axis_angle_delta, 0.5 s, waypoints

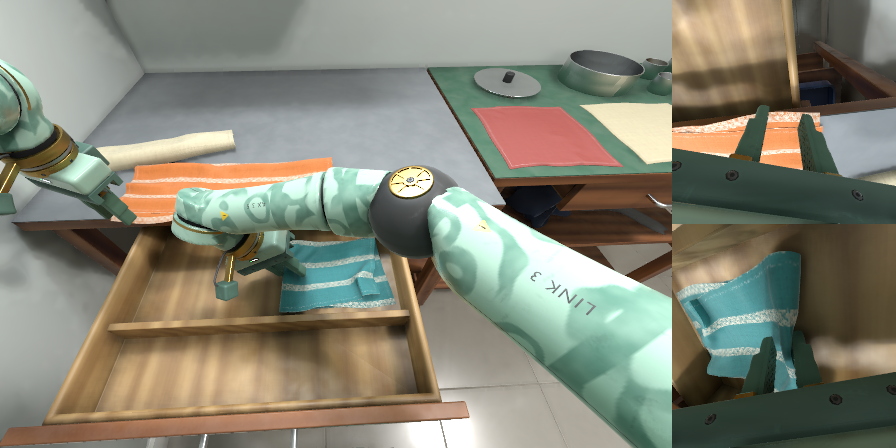R 493 65 686, -1 -51 -86, 0 86 -51, 18. L 548 349 818, 8 -1 -100, 36 93 3, 32. Base. Head -3 52. Camera 242 -4 1157, 61 -3 -79, -5 -100 0

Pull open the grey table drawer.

right position: 0.0 4.1 2.8; rotation: 1.00 0.01 -0.01 12.0
left position: 0.0 0.0 0.0
base: 0.0 0.0 0.0
head: 0.1 0.0
